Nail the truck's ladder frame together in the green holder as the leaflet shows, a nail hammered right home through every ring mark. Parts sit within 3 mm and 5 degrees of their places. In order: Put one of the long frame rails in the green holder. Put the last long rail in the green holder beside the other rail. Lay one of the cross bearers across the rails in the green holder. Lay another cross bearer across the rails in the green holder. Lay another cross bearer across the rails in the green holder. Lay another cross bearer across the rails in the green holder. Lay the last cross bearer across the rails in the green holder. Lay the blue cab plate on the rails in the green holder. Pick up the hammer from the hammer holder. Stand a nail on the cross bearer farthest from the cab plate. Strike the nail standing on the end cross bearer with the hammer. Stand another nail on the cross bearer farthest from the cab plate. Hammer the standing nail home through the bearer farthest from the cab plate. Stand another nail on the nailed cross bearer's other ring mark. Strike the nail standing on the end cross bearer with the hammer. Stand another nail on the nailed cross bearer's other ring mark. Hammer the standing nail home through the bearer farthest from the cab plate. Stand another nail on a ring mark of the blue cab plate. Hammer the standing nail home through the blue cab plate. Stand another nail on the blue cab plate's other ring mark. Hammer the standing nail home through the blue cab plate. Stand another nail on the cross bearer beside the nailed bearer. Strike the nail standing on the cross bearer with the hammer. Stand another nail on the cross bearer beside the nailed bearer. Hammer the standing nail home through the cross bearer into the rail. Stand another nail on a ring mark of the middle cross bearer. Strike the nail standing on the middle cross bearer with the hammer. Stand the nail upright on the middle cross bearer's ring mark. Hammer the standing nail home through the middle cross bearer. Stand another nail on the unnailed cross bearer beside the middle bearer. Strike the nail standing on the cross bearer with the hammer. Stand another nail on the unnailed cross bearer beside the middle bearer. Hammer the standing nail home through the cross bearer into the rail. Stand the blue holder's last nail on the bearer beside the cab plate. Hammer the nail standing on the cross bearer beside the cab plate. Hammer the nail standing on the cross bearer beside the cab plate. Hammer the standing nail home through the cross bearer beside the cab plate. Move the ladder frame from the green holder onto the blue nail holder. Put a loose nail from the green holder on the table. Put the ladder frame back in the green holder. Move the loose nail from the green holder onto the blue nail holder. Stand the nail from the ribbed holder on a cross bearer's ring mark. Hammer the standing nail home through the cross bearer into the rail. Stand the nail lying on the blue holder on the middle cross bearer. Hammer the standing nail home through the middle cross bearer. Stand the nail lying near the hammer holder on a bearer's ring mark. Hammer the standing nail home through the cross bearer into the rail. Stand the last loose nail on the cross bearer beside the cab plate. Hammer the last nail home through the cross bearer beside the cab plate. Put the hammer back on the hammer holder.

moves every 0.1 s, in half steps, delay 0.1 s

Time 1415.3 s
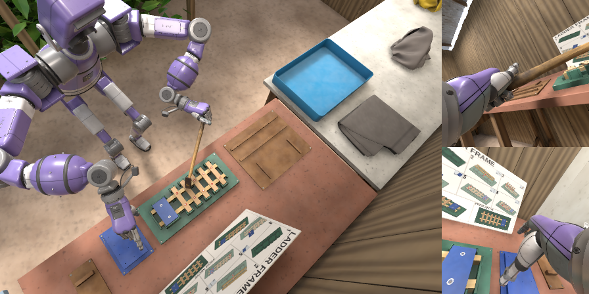C565 R449716274523595479525473407072t515488623i515606623m506543574r490540566e355677310 L506720381560561448430571503000t563403578i522464562m505459552r488459547e491679470

R471502489524530481500 L495434493481502504500t499500501e497484510
R475504489524530483500 L506696535568500485500t502502501e503552488
R473508489522530484500 L516822554609500476500e503592452
R465506486522534486500 L510794551603500477500e500588430
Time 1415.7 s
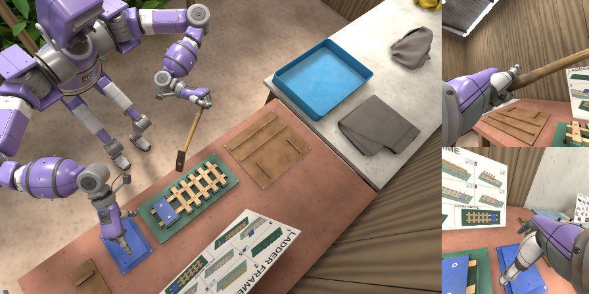C565 R444717272534594490500489401072t515488623i515606623m506543574r490540566e351678310 L506722381560563451431572507000t563403578i522463562m505459552r488459547e491685467

R457506487517536494500 L499550512519500496500e499516488
R453508485514538500500 L492328479448500514500e501442550
R449510486509540507500 L493200453409500522500e498406554
R443512486507540513500 L487204450405500520500t500502503e496416522
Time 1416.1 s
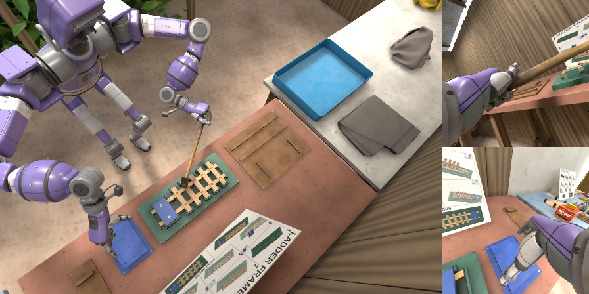C565 R434718269535593491473501404072t515488623i515606623m506543574r490540566e349678310 L506721381560561447430572504000t564403578i522464562m505459552r488459548e491679471

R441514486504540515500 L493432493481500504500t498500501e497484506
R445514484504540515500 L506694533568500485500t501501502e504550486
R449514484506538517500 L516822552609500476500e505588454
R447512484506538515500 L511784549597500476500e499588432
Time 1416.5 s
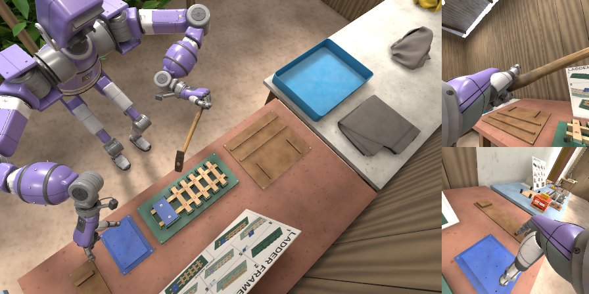C565 R421721266522597486445501416072t515488623i515606623m506543574r490540566e351678310 L506723381560563451431572508000t565403579i522463561m505459552r488459548e491685466

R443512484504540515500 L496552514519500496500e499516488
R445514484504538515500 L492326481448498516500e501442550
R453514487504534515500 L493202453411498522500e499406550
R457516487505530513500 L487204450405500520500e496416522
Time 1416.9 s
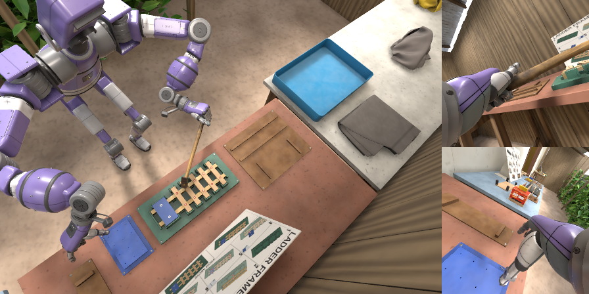C565 R409724262507599486424497435072t515488623i515606623m506543574r490540566e354679310 L506720381560561448430572503000t564403579i522464562m505459552r488459548e491679470

R467522490503524508500 L495440493481502504500e497484508
R481528494501516506500 L508692533566500485500e503550488
R492532497 L516824554611500476500e505590456
R496530498500502502500 L511788549601500477500e499588432
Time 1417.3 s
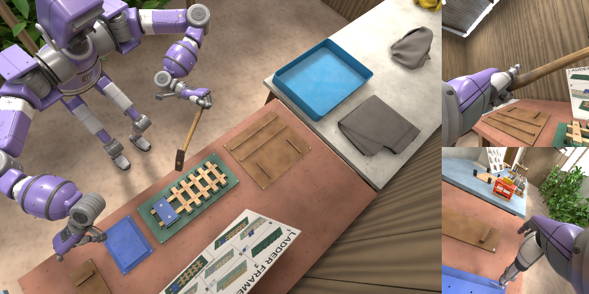C565 R403729260500599487415493448072t515488623i515606623m506543574r490540566e356681310 L506722381561563451431572507000t564403579i522463562m505459552r488459548e491685467

R496520498 L496558514521500496500e500518486
L492350485456500515500e499446544
L496336479458500512500e500440540
L497420490
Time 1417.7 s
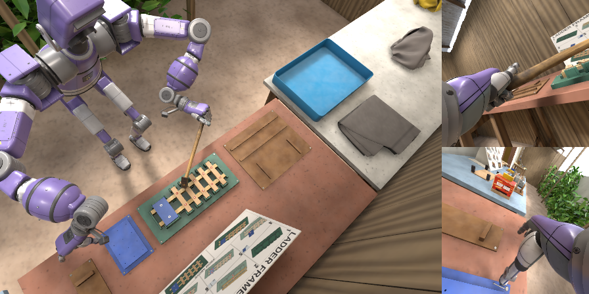C565 R402732260499599487415492448072t515488623i515606623m506543574r490540566e356682310 L506725382560563451431572508000t564403579i522463562m505459552r488459548e491682470

L498492500500500500500
hold
hold
L500496502496498502500
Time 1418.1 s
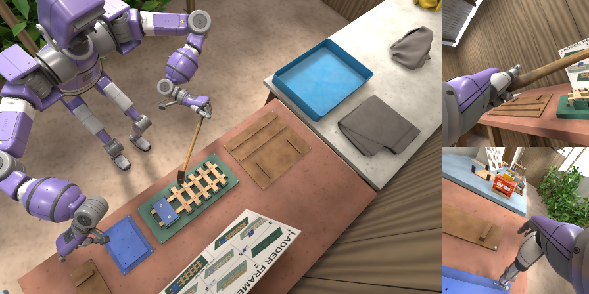C565 R402732260499599487415493448072t515488623i515606623m506543574r490540566e356682310 L506721381560562450432573508000t564403579i522463562m505459552r488459548e491681470

hold
L500498500494500503500
hold
hold
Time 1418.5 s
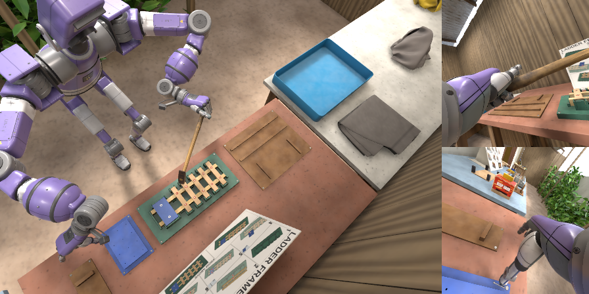C565 R402732260499599487415493448072t515488623i515606623m506543574r490540566e356682310 L506720381560562450431572507000t564403579i522463562m505459552r488459548e491681470

hold
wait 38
R500508502
R500516502
R500518500502500498500
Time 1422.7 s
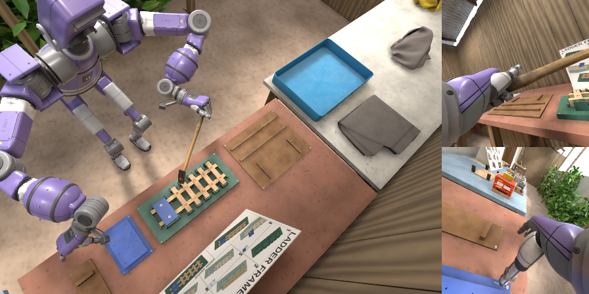C565 R402734260499599487415493448072t515488623i515606623m506543574r490540566e356682310 L506720381560562449431572506000t564403579i522463562m505459552r488459548e491681470

R500518500
hold
hold
hold
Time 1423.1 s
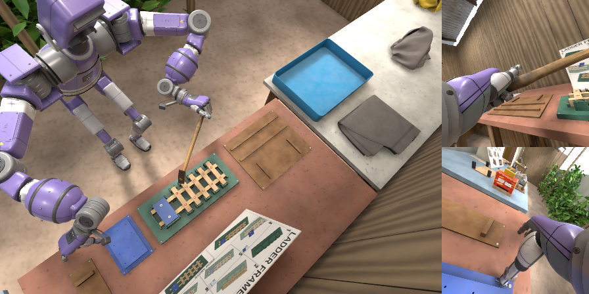C565 R402736260500599488415494448072t515488623i515606623m506543574r490540566e356683310 L506720381560562449431572506000t564403579i522463562m505459552r488459548e491681470

hold
hold
R500502500
hold
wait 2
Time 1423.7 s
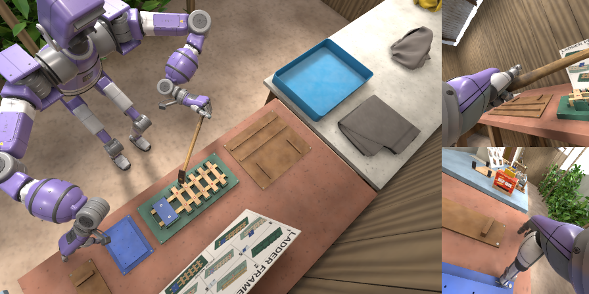C565 R402737260500599488415494448072t515488623i515606623m506543574r490540566e356684310 L506720381560562449431572506000t564403579i522463562m505459552r488459548e491681470

hold
hold
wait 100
R502500502
hold
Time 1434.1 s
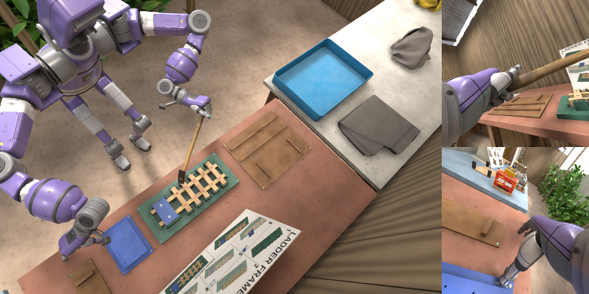C565 R403737260500599488415494448072t515488623i515606623m506543574r490540566e356684310 L506720381560562449431572506000t564403579i522463562m505459552r488459548e491681470

R502502502
hold
R500502500
R500504500
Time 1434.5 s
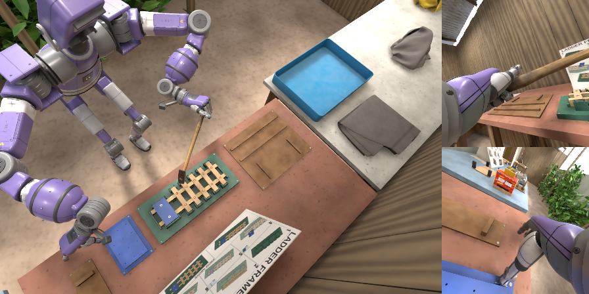C565 R403737261500599488415494448072t515488623i515606623m506543574r490540566e356684310 L506720381560562449431572506000t564403579i522463562m505459552r488459548e491681470

hold
R500504500
hold
Rt499501500
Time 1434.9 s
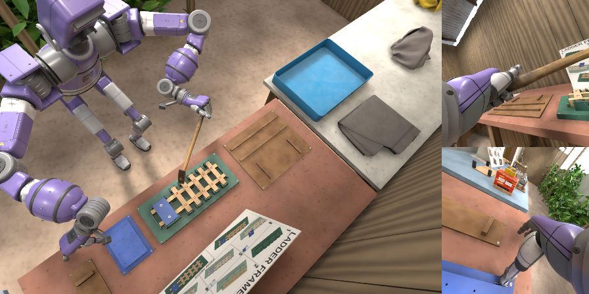C565 R403737261500599488415494448072t515487623i515606623m506543574r490540566e356684310 L506720381560562449431572506000t564403579i522463562m505459552r488459548e491681470

hold
hold
hold
Rt500501500
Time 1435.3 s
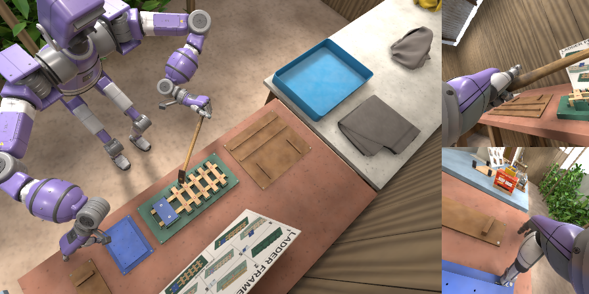C565 R403737261501599488415495448072t515487623i515606623m506543574r490540566e356684310 L506720381560562449431572506000t564403579i522463562m505459552r488459548e491681470

hold
hold
hold
Rt500502500
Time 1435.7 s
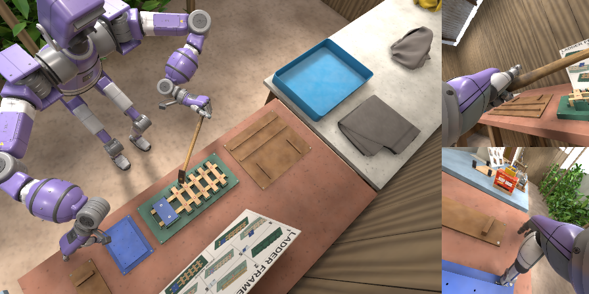C565 R403737261501599489415495448072t515487622i515606623m506543574r490540566e356684310 L506720381560562449431572506000t564403579i522463562m505459552r488459548e491681470

hold
Rt500503500
Rt500504501
R498504500t500504501
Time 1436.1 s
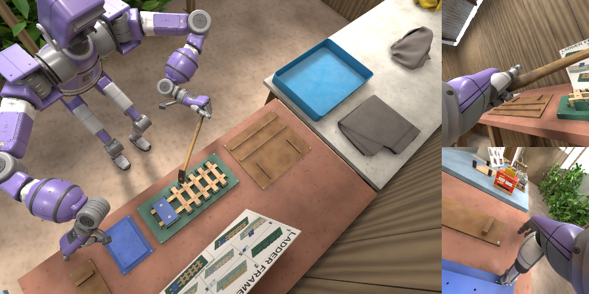C565 R403737261501599489415495448071t515488622i515606623m506543574r490540566e356684310 L506720381560562449431572506000t564403579i522463562m505459552r488459548e491681470

hold
hold
hold
hold
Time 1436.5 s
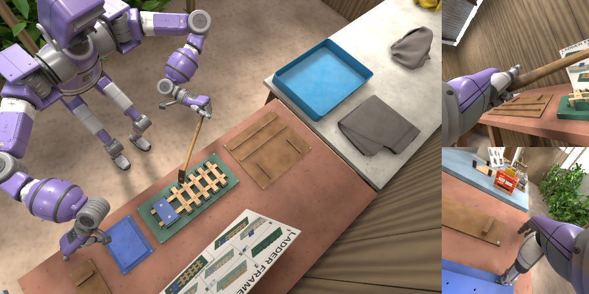C565 R403737261501599489415495448070t515489622i515606623m506543574r490540566e356684310 L506720381560562449431572506000t564403579i522463562m505459552r488459548e491681470

hold
hold
hold
hold
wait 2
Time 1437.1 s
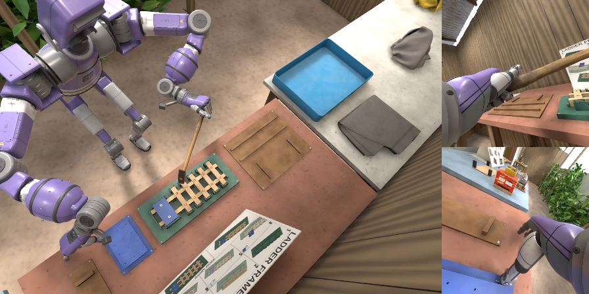C565 R403737261501599489415495448070t515489623i515606623m506543574r490540566e356684310 L506720381560562449431572506000t564403579i522463562m505459552r488459548e491681470

hold
hold
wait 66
Rt499503500
hold
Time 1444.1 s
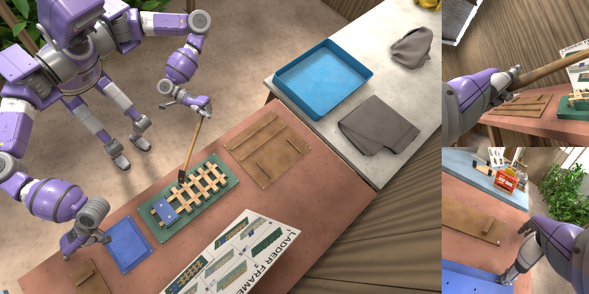C565 R403737261501599489415495448070t515489623i515606623m506543574r490540566e356684310 L506720381560562449431572506000t564403579i522463562m505459552r488459548e491681470

hold
hold
hold
hold
Rt500501501
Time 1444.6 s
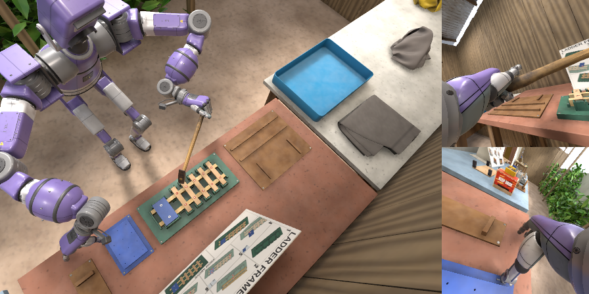C565 R403737261501599489415495448068t515491622i515606623m506543574r490540566e356684310 L506720381560562449431572506000t564403579i522463562m505459552r488459548e491681470

hold
hold
hold
L500500500
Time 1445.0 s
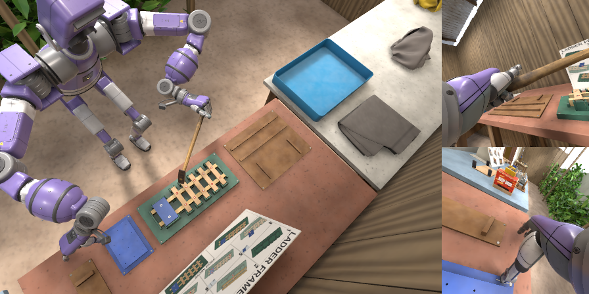C565 R403737261501599489415495448069t515491623i515606623m506543574r490540566e356684310 L506720381560562449431572506000t564403579i522463562m505459552r488459548e491681470

Rt500502500
Rt500501500
hold
Rt500502500
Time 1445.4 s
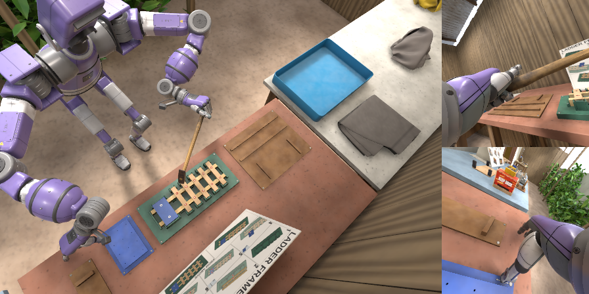C565 R403737261501599489415495448069t515491623i515606623m506543574r490540566e356684310 L506721381560562449431572506000t564403579i522463562m505459552r488459548e491682470

hold
hold
Rt501502501
hold
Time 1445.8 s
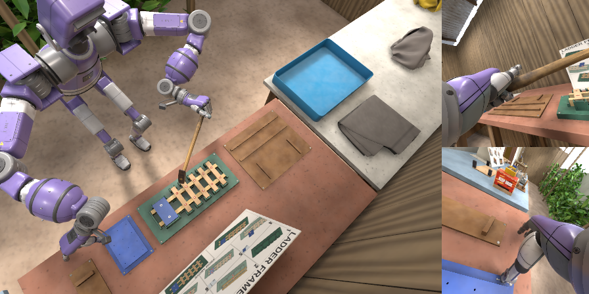C565 R403737261501599489415495448068t515491623i515606623m506543574r490540566e356684310 L506721381560562449431572506000t564403579i522463562m505459552r488459548e491682470

hold
hold
hold
hold
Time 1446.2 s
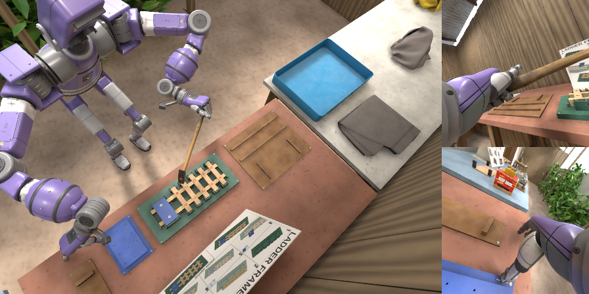C565 R403737261501599489415495448068t515491623i515606623m506543574r490540566e356684310 L506721381560562449431572506000t564403579i522463562m505459552r488459548e491682470

Rt501501500
hold
hold
hold
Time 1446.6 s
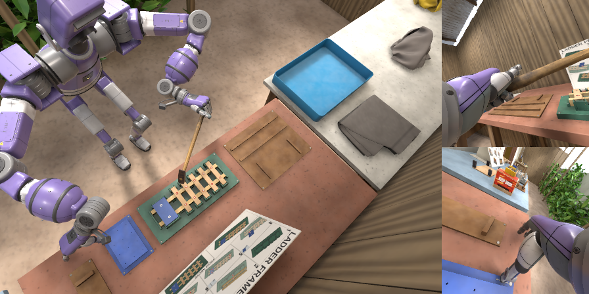C565 R403737261501599489415495448068t515491623i515606623m506543574r490540566e356684310 L506721381560562449431572506000t564403579i522463562m505459552r488459548e491682470

hold
hold
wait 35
Rt501502500
R496504498t502502500
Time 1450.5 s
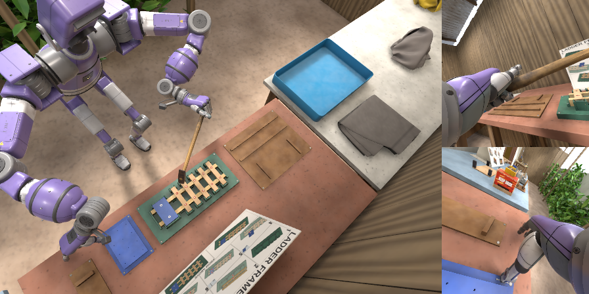C565 R403737261501599489415495448068t515491623i515606623m506543574r490540566e356684310 L506721381560562449431572506000t564403579i522463562m505459552r488459548e491682470

R494504497
R492504495
R490504495
R490504495t500502501
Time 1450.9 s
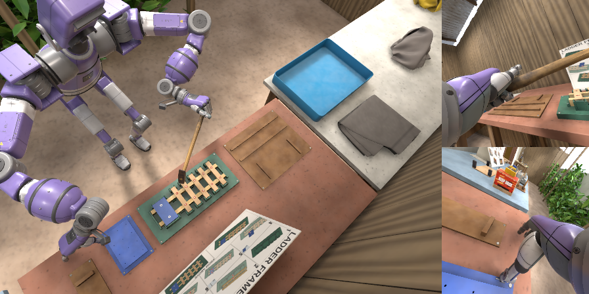C565 R402737260501599489415495448068t517491623i515606623m506543574r490540566e355684310 L506721381560562449431572506000t564403579i522463562m505459552r488459548e491682470

R492504495
R492502495
R490502497t499503500
Rt498502500
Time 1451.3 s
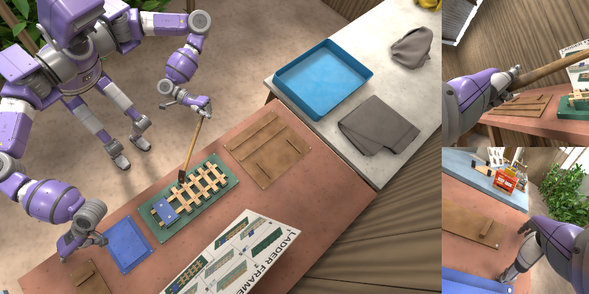C565 R400737259500599489415494448067t517492623i515606623m506543574r490540566e354684310 L506721381560562449431572506000t564403579i522463562m505459552r488459548e491682470

Rt498497500
R500500500
Rt500497500
Rt500498500
hold
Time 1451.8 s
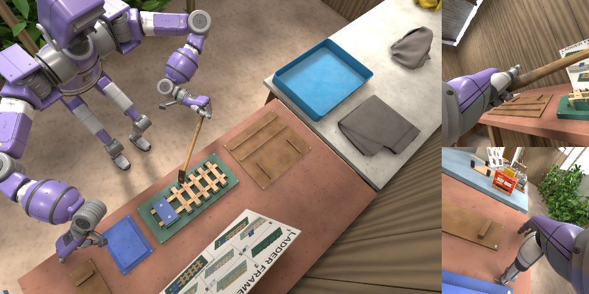C565 R400737259500599488415494448072t515488623i515606623m506543574r490540566e354684310 L506721381560562449431572506000t564403579i522463562m505459552r488459548e491682470

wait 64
R500500498
R500500496
R500502498
R500504500
R500504500
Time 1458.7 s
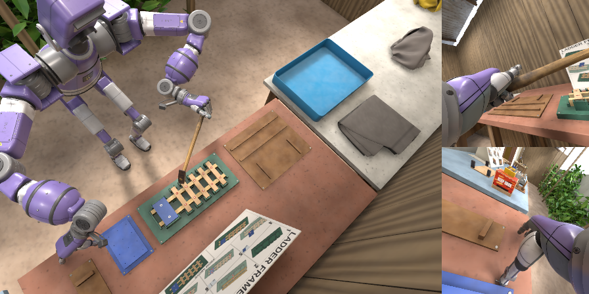C565 R400738259500599488415494448072t515488623i515606623m506543574r490540566e354684310 L506721381560562449431572506000t564403579i522463562m505459552r488459548e491682470

hold
R500502500
hold
hold
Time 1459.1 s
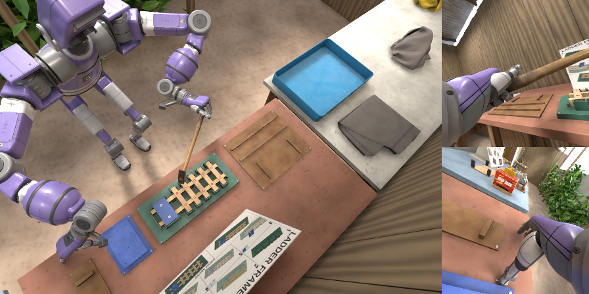C565 R400738259500599488415494448072t515488623i515606623m506543574r490540566e354684310 L506721381560562449431572506000t564403579i522463562m505459552r488459548e491682470

hold
R494502501500506500500
R488500501500512502500
R486500502500514502500
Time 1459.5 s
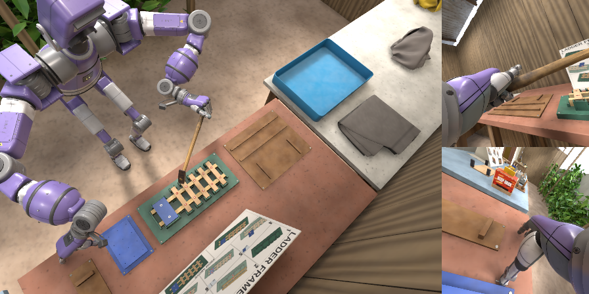C565 R399738259500599488413494450072t515488623i515606623m506543574r490540566e355685310 L506721381560562449431572506000t564403579i522463562m505459552r488459548e491682470

R488500503498514500500
R488500503498514500500
R486500502500516500500
R486500502500516500500
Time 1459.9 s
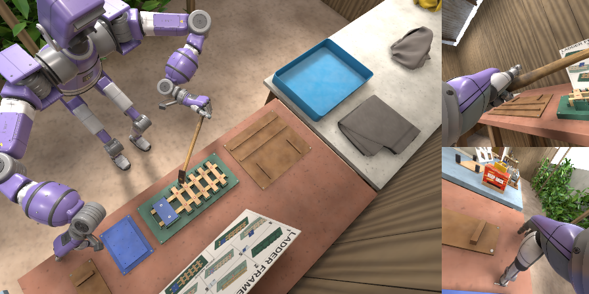C565 R397738259498599488409493460072t515487623i515606623m506543574r490540566e355685310 L506721381560562449431572506000t564403579i522463562m505459552r488459548e491682470

R488500503500514500500
R487500505500514500500
R487500505500514500500
R487500505500514500500
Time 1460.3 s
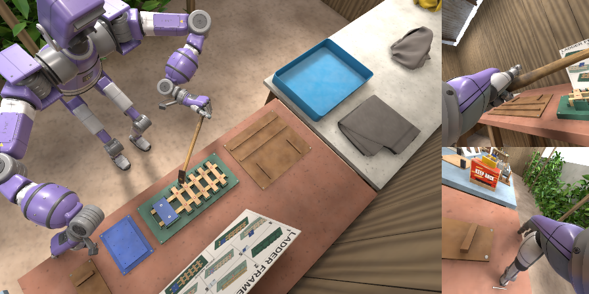C565 R394738260497599488405494470072t515487623i515606623m506543574r490540566e355686310 L506721381560562449431572506000t564403579i522463562m505459552r488459548e491682470

R487500505500514500500
R487500505500514500500e502494498
R487500507502514502500e502490500
R487498507500516500500e500490500
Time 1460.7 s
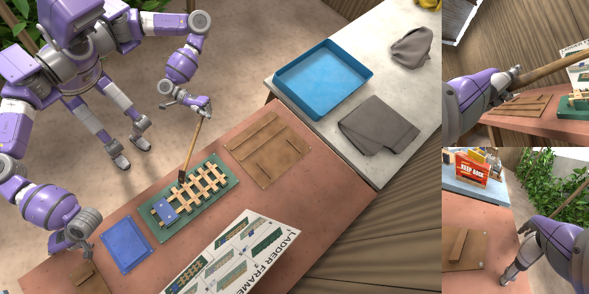C565 R391738261496599488402494481072t515487623i515606623m506543574r490540566e355685310 L506721381560562449431572506000t564403579i522463562m505459552r488459548e491682470

R487498507500516500500e500490500
R487500507500514500500e502488498
R489500507500512500500e502490498
R494500503500508500500e500494500
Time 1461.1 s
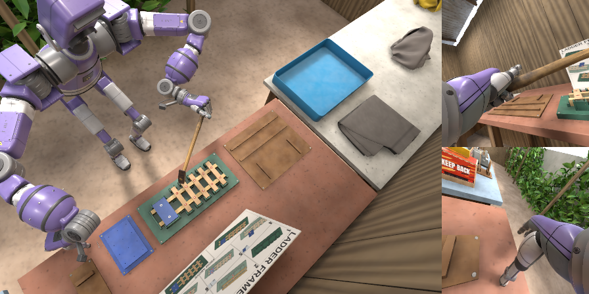C565 R388738262495599489401494491072t515487623i515606623m506543574r490540566e354682310 L506721381560562449431572506000t564403579i522463562m505459552r488459548e491682470

hold
hold
hold
hold
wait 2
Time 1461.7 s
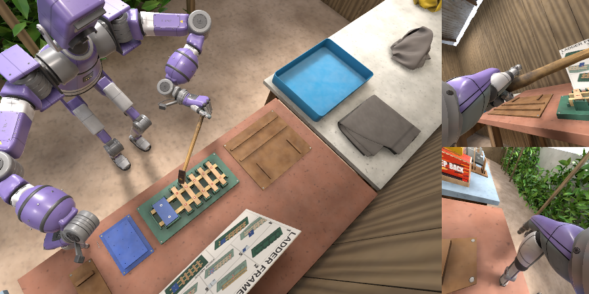C565 R388738263494599489400493494072t515487623i515606623m506543574r490540566e354682310 L506721381560562449431572506000t564403579i522463562m505459552r488459548e491682470

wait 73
R500498500
R502490498500496500500
R508482497500490502500
R515486494500480502500
R521496488500470502500
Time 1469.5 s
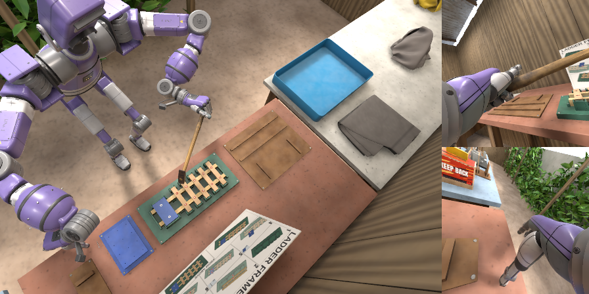C565 R390736262494599489401493486072t515487623i515606623m506543574r490540566e355681310 L506721381560562449431572506000t564403579i522463562m505459552r488459548e491682470

R524498486500466502500
R526498487500464502500
R524498486500466502500e500492500
R522500486498468502500e498492500
